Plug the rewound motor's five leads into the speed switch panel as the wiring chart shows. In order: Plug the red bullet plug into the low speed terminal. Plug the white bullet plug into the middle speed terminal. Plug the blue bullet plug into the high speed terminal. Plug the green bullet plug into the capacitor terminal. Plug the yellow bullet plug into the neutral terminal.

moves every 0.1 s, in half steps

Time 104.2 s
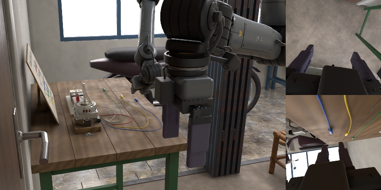C519 R492613595470557576407500463027e504511607 L516568375500600500471500596094e576534438

R500516500500504500492
R500530500500508500500
R502534498500506500500
R502532498500504500500
R500524500
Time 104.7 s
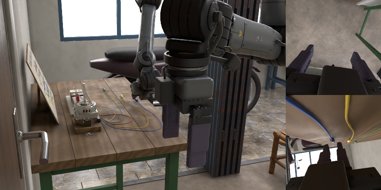C519 R492620595474557578405500468019e505515603 L516568375500600500471500596094e576534438

R498516500
R500508500
hold
hold
R500500500500500500481
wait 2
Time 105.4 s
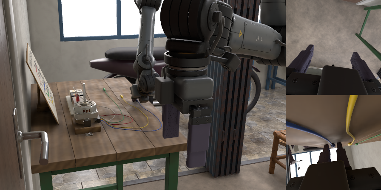C519 R492622595474557578405500468019e505516601 L516568375500600500471500596094e576534438

hold
hold
hold
hold
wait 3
R498484498496502502500
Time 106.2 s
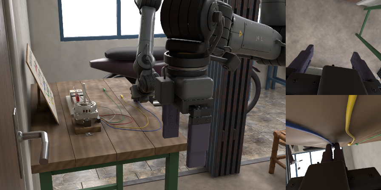C519 R492622595474557578405500468008e505516601 L516568375500600500471500596094e576534438

R492464496490508504500
R478450495480518509500
R462444489467526517500
R450446484459532521500
R445454482457534523500
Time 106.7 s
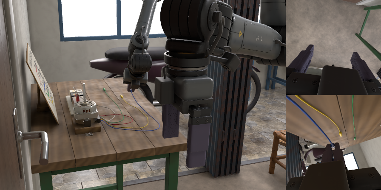C519 R484609592481572567402484489008e511504615 L515568375500600500471500596094e576534438

R441460482457534523500
R435462480455536525500e563482520
R433468482453538525500e560494508
R428470484453538525500e560502498
R432476484453538525500e558510490
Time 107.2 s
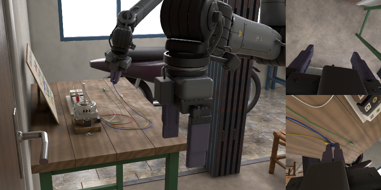C519 R467599587481591537411468534008e529501619 L515568375500600500471500596094e576534438

R431480482453538527500
R430484484451538526500
R430488484451538524500
R435496482453538525500
R433502480453538525500
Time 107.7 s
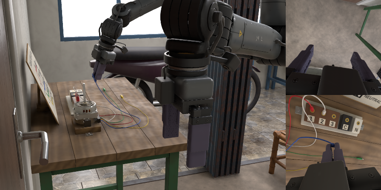C519 R449596582466594503439476576008e539506614 L515568375500600500471500596094e576534438

R435510480451538524500
R437518482453538525500
R447528482463530521500
R458534485478518513500
R472534489490508506500
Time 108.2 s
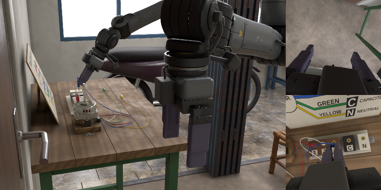C519 R433602577447583482468499595008e540516603 L516568374500600500471500596094e576534438

R486530496
R498520498
hold
hold
R498506502
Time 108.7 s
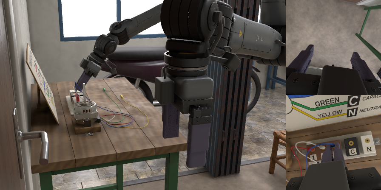C519 R431606576446582482468500595008e538518600 L516568375500600500471500596094e576534438

R498512502
R500514500
R500514500
R500512500
R500508500
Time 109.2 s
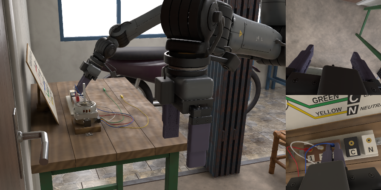C519 R431609576446582482468500595008e537520599 L516568375500600500471500596094e576534438

R500506500
hold
hold
R502510502
R504518502
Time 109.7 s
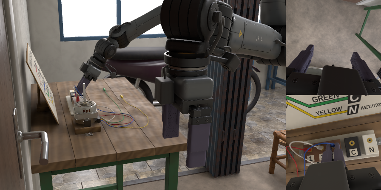C519 R431611576446582482468500595008e537520599 L515568375500600500471500596094e576534438

R506522502
R508524502
hold
hold
R504508500
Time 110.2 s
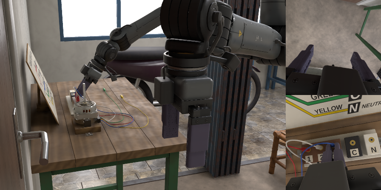C519 R431613576444581481468500595008e537520598 L515568375500600500471500596094e576534438

R500502500
R500498500
R500496502
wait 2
R500500502
R500504502500500500512
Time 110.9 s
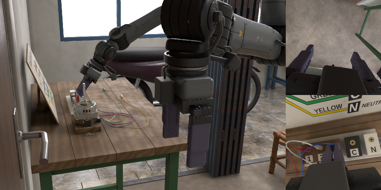C519 R431613576446582482468500595008e536520598 L516568374500600500471500596094e576534438

R500506500
hold
hold
hold
hold
R502498500
